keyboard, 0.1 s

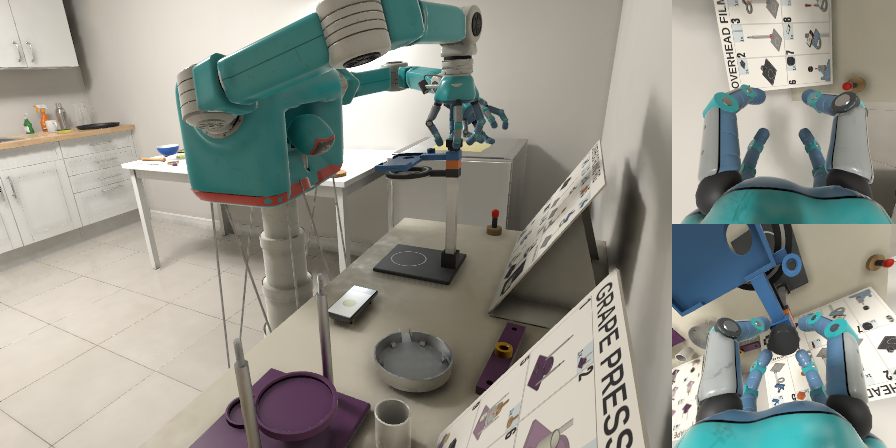R 238 142 867, 1 100 1, 99 0 -16, 45, tips 0 -29 123, 30 0 123, 0 29 123, -29 0 123. L 404 168 1114, 41 59 -69, -89 43 -15, 56, tips 0 34 123, 35 0 123, 0 -35 123, -35 0 123. Base. Camera 441, -2 34 94, 100 6 0

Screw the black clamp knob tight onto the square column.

R> q8 x9 thumb 0 -1 -1 index 0 0 -1 middle 0 0 -1 ring 0 0 -1
